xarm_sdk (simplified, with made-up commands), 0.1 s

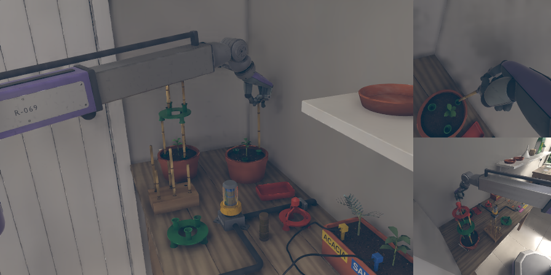R 936 -153 247, -2 1 -100, 98 -18 -3, 0, tips 25 65 94, 21 91 122, 5 34 100, -8 26 81, -17 28 71. Base. Camera -65 -865 639, 68 63 -37, 67 -74 -5
arm.set_servo_cartesian([936.0, -153.0, 247.4, -178.5, -0.6, 79.8])
arm.set_gripper_position(0)
arm.move_thumb(25.3, 64.8, 94.1)
arm.move_index(21.1, 90.7, 122.1)
arm.move_middle(5.4, 34.1, 99.8)
arm.move_ring(-8.3, 26.4, 81.0)
arm.move_little(-16.5, 28.1, 71.4)
base.move(0.0, 0.0, 0.0)

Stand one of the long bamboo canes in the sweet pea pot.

arm.set_servo_cartesian([935.0, -153.7, 229.1, -177.8, -0.9, 79.8])
arm.move_thumb(23.7, 65.8, 92.7)
arm.move_middle(5.3, 34.5, 100.3)
arm.move_ring(-8.4, 26.3, 80.4)
arm.move_little(-15.6, 28.7, 72.0)
